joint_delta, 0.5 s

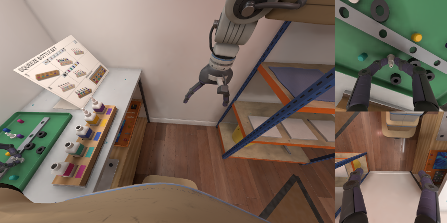R joints 121 5 -103 84 -84 30 77, 397 -100 1067, 0 0 -100, 0 100 0, 126, tips 0 -74 146, 0 74 147. L joints 108 43 111 89 57 13 -8, 157 669 872, 0 0 -100, 82 57 1, 10, tips 0 14 146, 0 -13 147. Torso joints 515. Base. Camera 95 11 1377, 61 7 -79, 11 -99 0

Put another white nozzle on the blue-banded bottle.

R501500500500500501499500i500500500 L575323435698521503479490t500488495i500517493 B500500500
